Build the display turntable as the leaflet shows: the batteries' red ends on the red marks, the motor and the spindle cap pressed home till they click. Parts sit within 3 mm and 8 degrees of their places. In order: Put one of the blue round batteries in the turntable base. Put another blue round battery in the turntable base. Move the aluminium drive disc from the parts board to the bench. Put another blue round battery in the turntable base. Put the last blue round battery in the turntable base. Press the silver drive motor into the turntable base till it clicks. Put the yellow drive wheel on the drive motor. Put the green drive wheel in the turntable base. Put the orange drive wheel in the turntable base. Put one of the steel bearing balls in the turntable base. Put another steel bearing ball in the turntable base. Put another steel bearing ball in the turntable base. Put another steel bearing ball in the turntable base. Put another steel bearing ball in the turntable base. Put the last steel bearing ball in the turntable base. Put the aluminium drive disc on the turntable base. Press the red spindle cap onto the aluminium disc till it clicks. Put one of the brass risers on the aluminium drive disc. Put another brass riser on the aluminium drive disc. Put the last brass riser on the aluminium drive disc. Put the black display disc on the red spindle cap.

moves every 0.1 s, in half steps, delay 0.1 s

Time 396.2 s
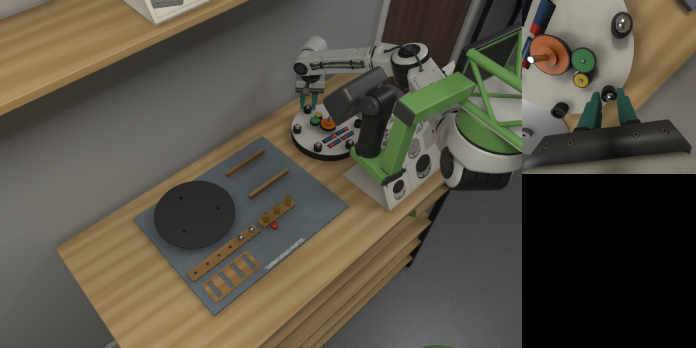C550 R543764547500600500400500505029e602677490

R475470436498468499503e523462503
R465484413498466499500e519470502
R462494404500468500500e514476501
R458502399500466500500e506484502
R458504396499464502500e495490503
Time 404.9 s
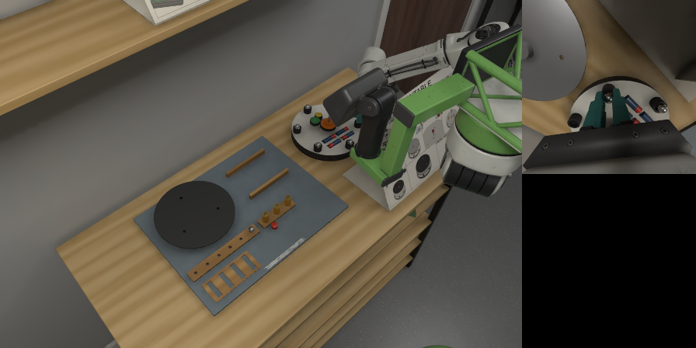C550 R586764529500600500507500400017e645660485

R500508500
hold
R500502500
hold
hold
R500500500500500500512
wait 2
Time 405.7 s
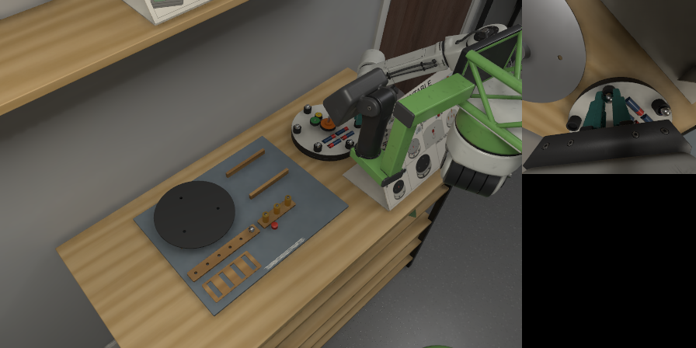C550 R586765530500600500507500400017e645662485

R501498498
hold
hold
hold
hold
R494474495e498478499
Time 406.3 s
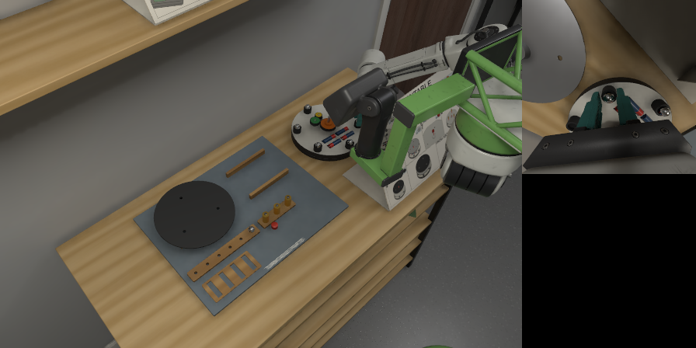C550 R586765530500600500507500400029e645661485

R484452485e498458496
R460454460
R435474434500500500503
R421490423e467484509
R421500420e456494513
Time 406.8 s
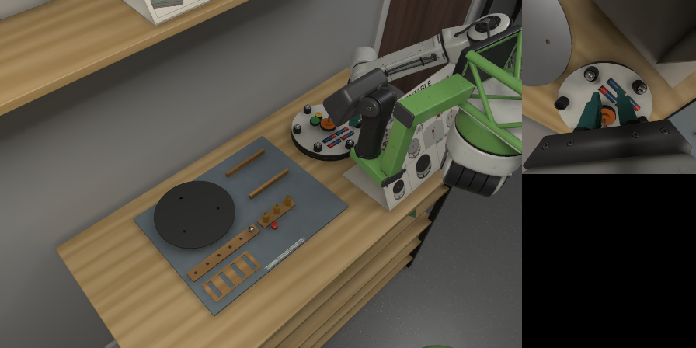C550 R575757519500600501507501400029e642654485

R419504422e452504515
R421504420e447504514
R421502420e443506513
R422504419e436512512
R423504417e434514511
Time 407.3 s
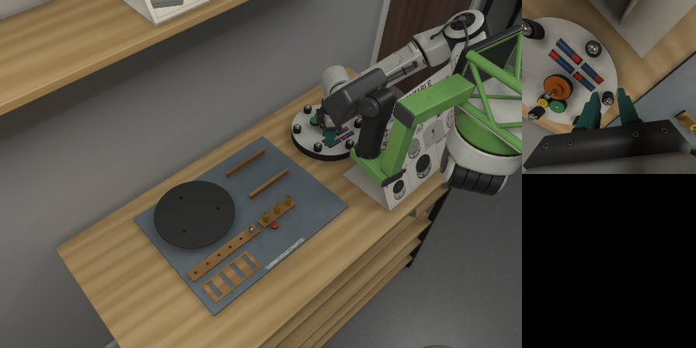C550 R554758498500600501507501400032e629654489

R424502415e431516509
R426502414e428516506
R426502414e421518503
R428504414e420520500
R430504412e417522494
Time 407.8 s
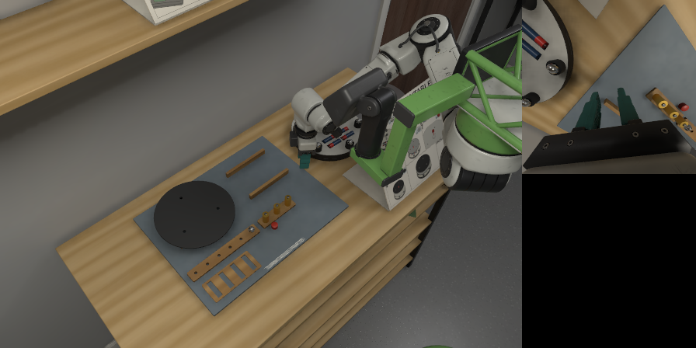C550 R533759475500600501507501400032e609658491

R433504412e419520491
R434502410e416520486
R432502409e413520481
R433504407e412524475
R435504409e412520469
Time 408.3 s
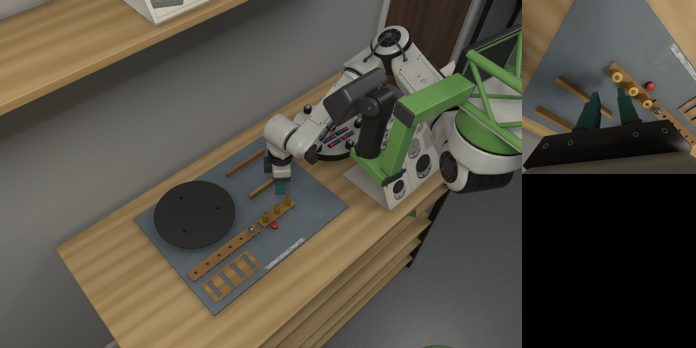C550 R514760451500600500507500400032e586664488

R435502409e409520463
R437508410e412524457
R443518415e423530455
R458524438e441526462
R475530464
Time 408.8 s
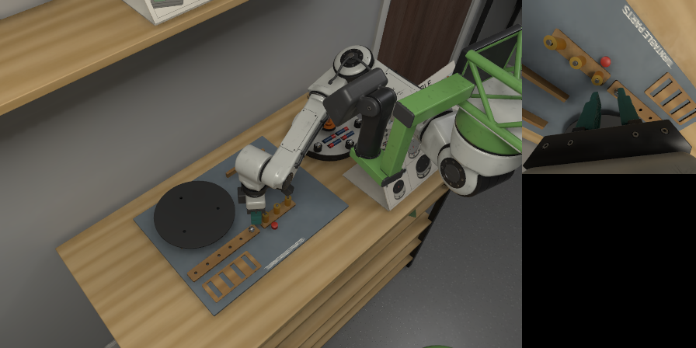C550 R498762428500600500507500400032e562671477

R491522485
hold
hold
hold
R500500500
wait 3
R502512501
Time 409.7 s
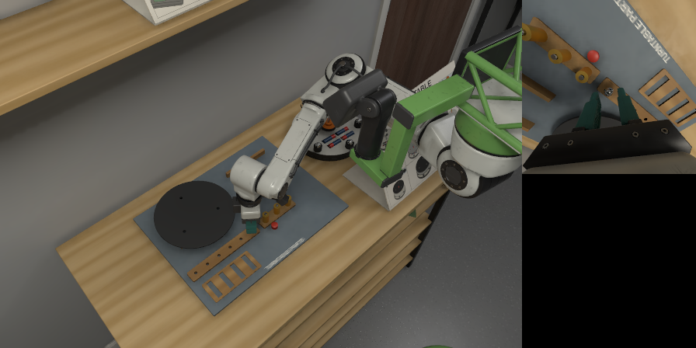C550 R495766425500600500507500400032e557674474

R502524501
R500528500
R500524500
R500514500
hold
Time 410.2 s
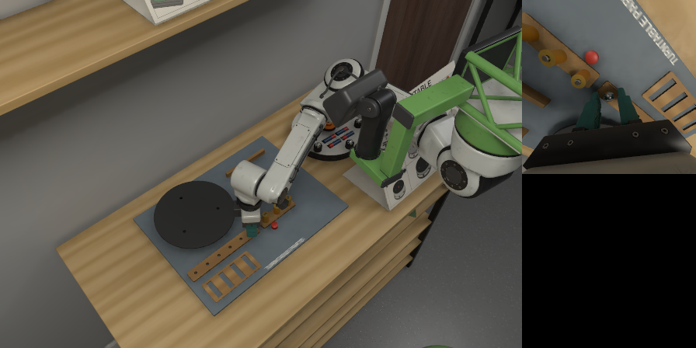C550 R496772425500600500507500400032e557678474

hold
R500498500500500500468
hold
hold
hold
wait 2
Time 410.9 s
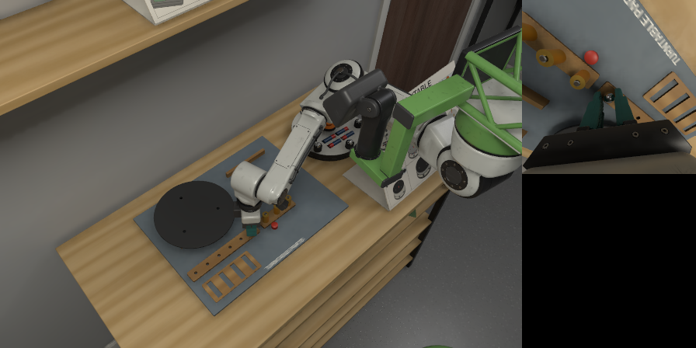C550 R495772425500600500507500400019e557679474

hold
hold
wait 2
R503474503
R507450511e511462512
R521438535e531446525
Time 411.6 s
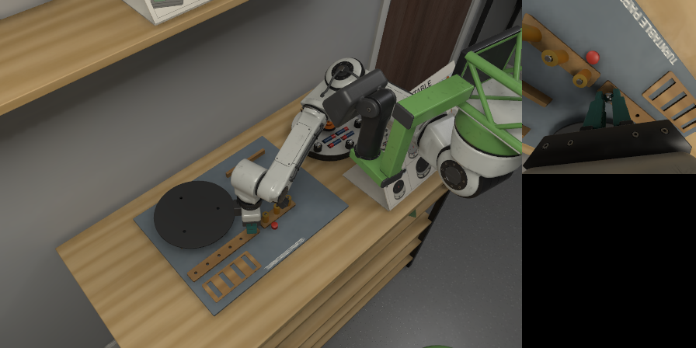C550 R496769426500600500507500400017e558677474

R535440559
R545456578
R550476587
R555488591e581476537
R555490591e577476529
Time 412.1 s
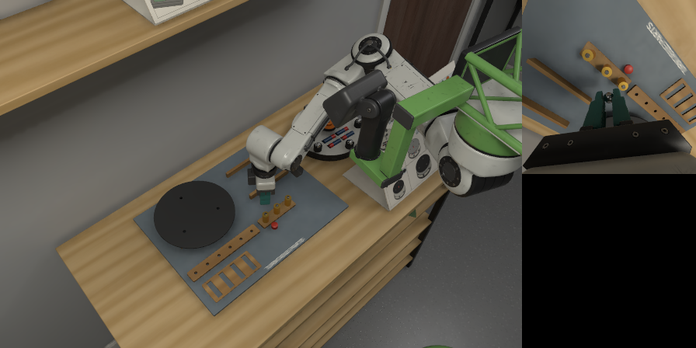C550 R507758444500600500507500400017e573666483

R552492591e579478526
R552494591e580480522
R554488593e573478515
R554492593e571480511
R554490593
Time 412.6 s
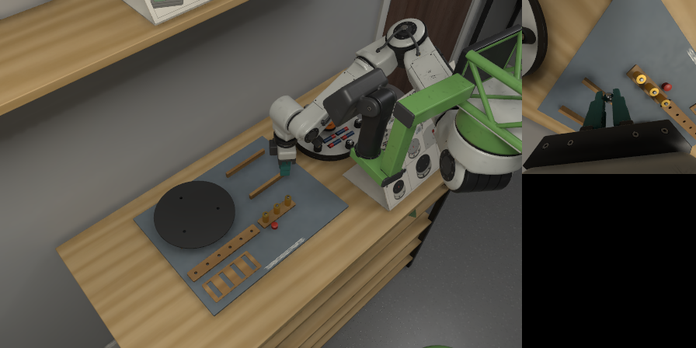C550 R521755469500600500507500400017e595660490

R555492591
R552490591
R552490591e554486500
R552490591e548484498
R554490593e545494498
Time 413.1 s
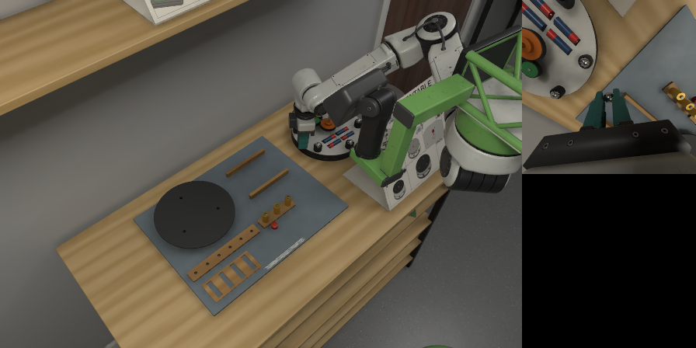C550 R536753494500600500507500400017e612657491

R554492593e544496497
R552490591e537496496
R552490591e531502497
R554490593e528506497
R554492593e520506498
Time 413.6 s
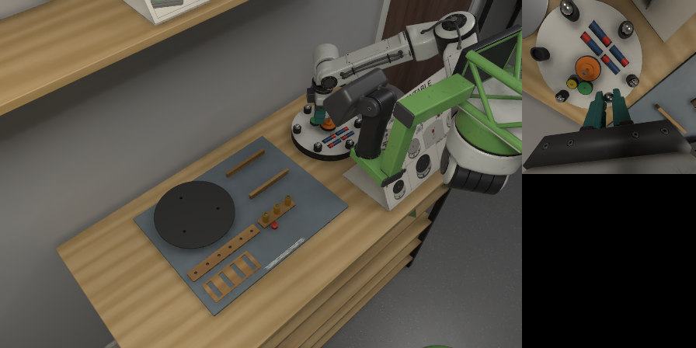C550 R551751519500600500507500400017e623656490

R552490591e513512500
R553492590e506516502
R553498590e500522503
R548520583e491536505
R540542568e481546508
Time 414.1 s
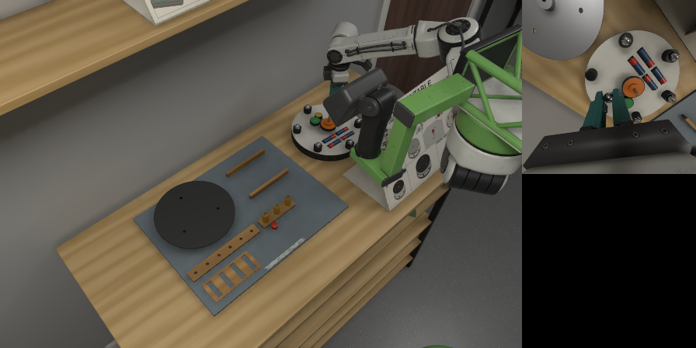C550 R565750543500600500507500400017e626660490

R524548543e482542506
R509542518e489532501
R500526503e494518501
R500508500e496506502
hold
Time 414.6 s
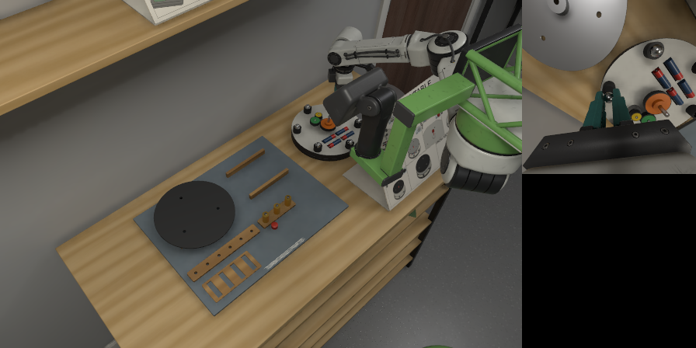C550 R570760551500600500507500400017e623669491

hold
hold
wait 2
R500510500
R500520500
R498522499
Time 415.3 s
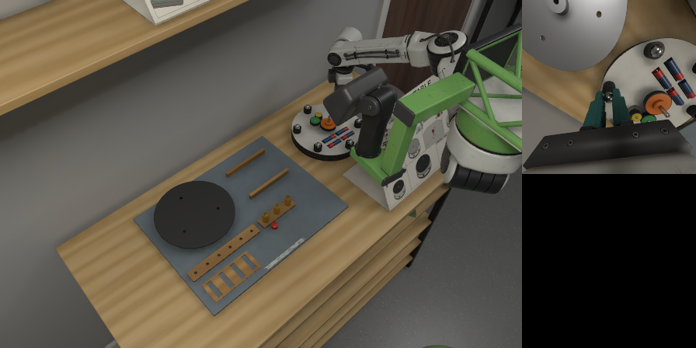C550 R570760551500600500507500400017e623670491

R498516499
R500512500
R500510500
hold
hold
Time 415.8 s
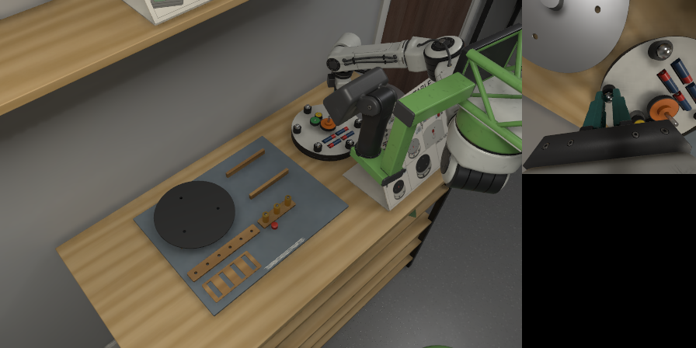C550 R570765551500600500507500400017e622673491

hold
R500500500500500500512
hold
hold
R501498498
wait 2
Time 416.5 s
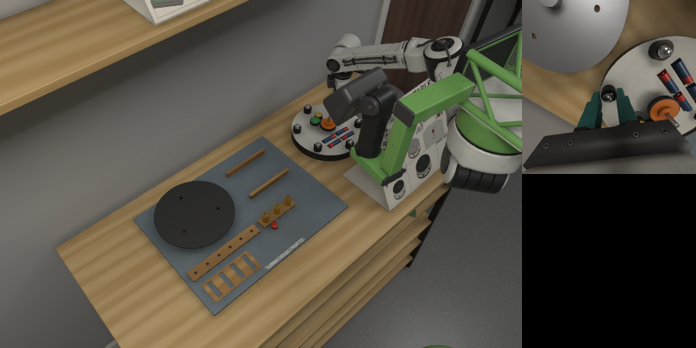C550 R570765551500600500507500400029e622673491

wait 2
R502478501500506500500
R509460505500512500500e511468499
R533460514500524500500
R558476524500534500515
R582496536499536502500
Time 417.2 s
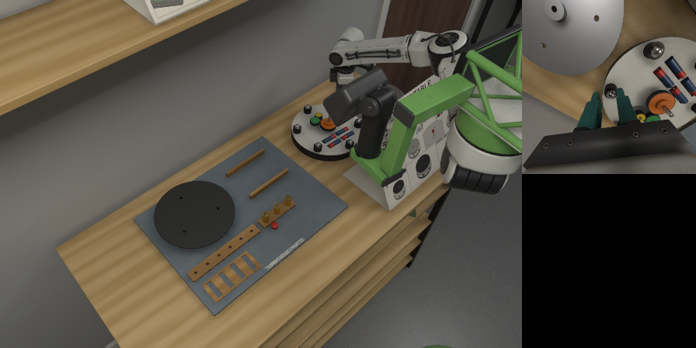C550 R573759552500600501497501400029e624669490

R595514541499536502500e528514494
R600524542500534500500e522522495
R600524542500534500500e514528496
R592532539500536500500e501538498
R580536534501534498500e487540500
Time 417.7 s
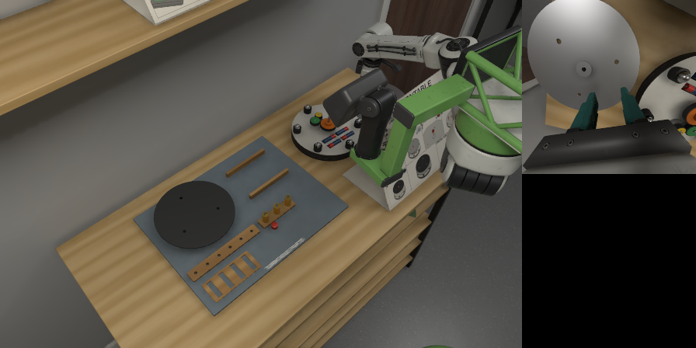C550 R598762563499600500464500407044e631673489

R550536520501526498500e483536502
R522526510500518500500
R506514502500510500500
hold
R500500500
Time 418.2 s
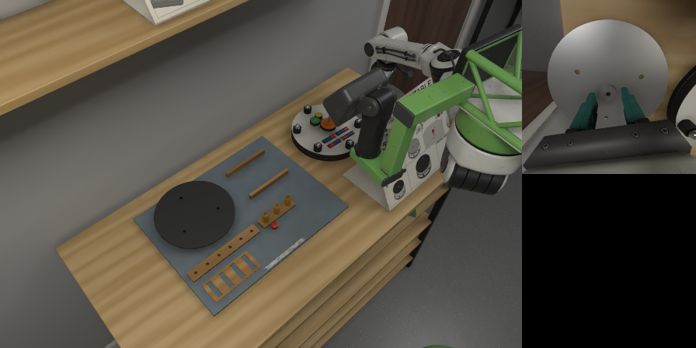C550 R610770568499600500445499417044e628681489

hold
hold
hold
hold
R499510502
R497522503
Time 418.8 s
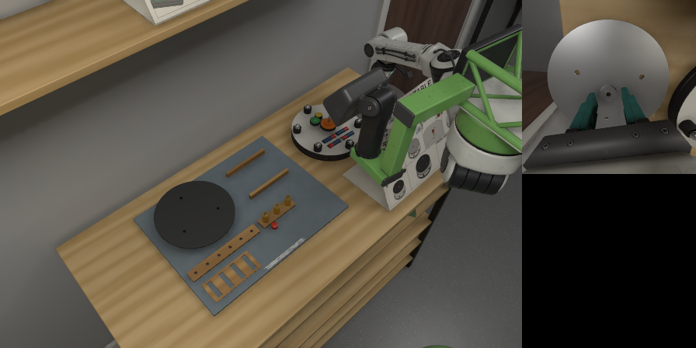C550 R610770568500600500445500417044e628681489

R496528502
R499524502
R500514500
R500506500
hold
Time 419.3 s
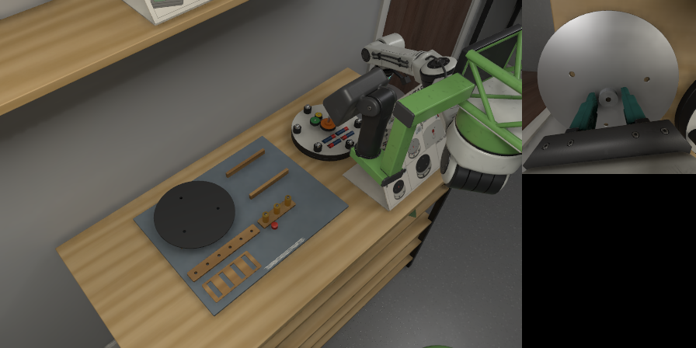C550 R609776568499600500445500417044e623687489

R500500500500500500460
R500498500500500500460
R500498500500500500460
hold
hold
R500500500500500500466
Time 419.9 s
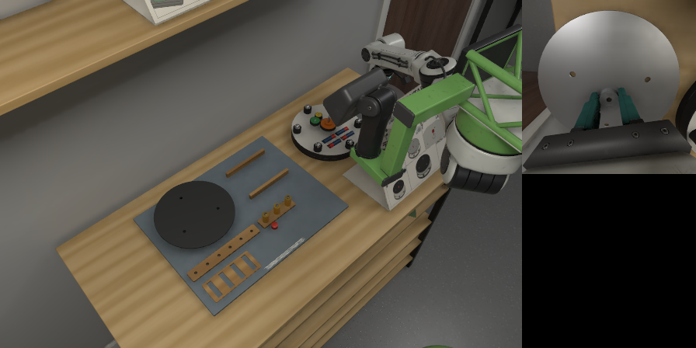C550 R609776568499600500445500417031e622687489

hold
hold
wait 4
R500472497
R495442496500502500500
R486410489e553420502
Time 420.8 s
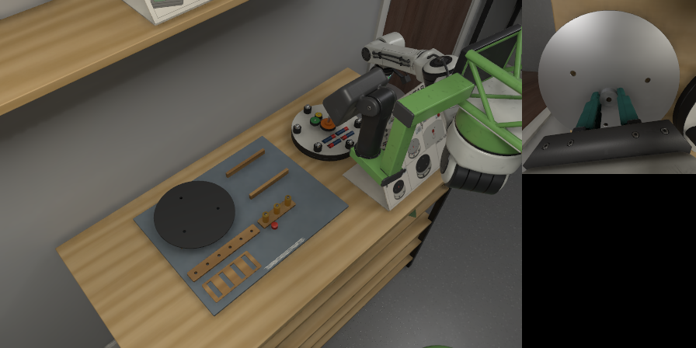C550 R609773568500600500445500417030e624686489

R469400472500502500500
R450414454500502500500
R431438439500504500500e531428494
R419460432e515442494
R416468429499502502500e501456498
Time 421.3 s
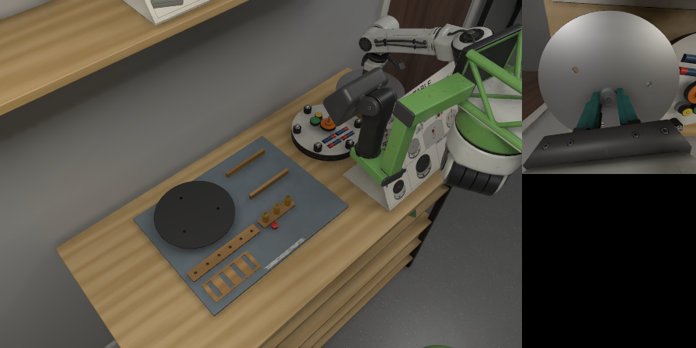C550 R596754557500600501442501419030e637665488

R414472428499502502500e494460498
R414470428500502500500e484460500
R414470428500502500500e475462503
R414474428499502502500e472470503
R417488430499502502500e465480505
